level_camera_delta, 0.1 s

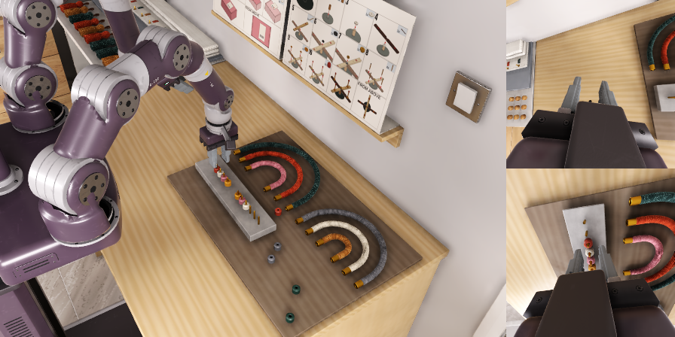R -95 885 1012, -4 100 6, 84 0 55, 31. L -202 770 1231, 49 72 49, 30 39 -87, 36. Base. Camera 973, 0 67 74, 100 0 0

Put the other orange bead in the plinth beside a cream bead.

R520493486500483499500 L500500500 B500500500
